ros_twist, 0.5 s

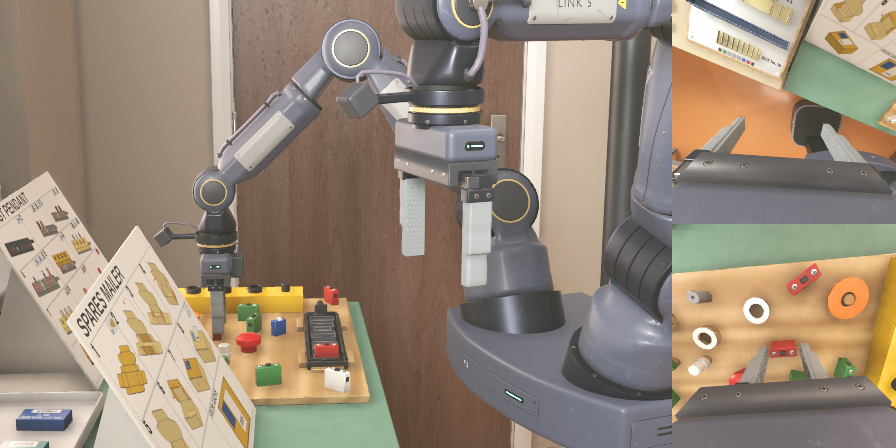R 475 -387 40, 0 1 -100, -29 -96 -1, 46. L 449 369 317, 0 0 -100, 0 -100 0, 110. Base. Camera 841 1131 523, -35 -92 -20, -93 36 0

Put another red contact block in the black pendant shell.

right_twist: {linear: {x: 0.000, y: 0.000, z: 0.006}, angular: {x: -0.01, y: 0.00, z: 0.00}}
right_gripper: {position: 0.000}
left_twist: {linear: {x: 0.000, y: 0.000, z: 0.000}, angular: {x: 0.00, y: 0.00, z: 0.00}}
left_gripper: {position: 0.110}
cmd_vel: {linear: {x: 0.000, y: 0.000}, angular: {z: 0.000}}
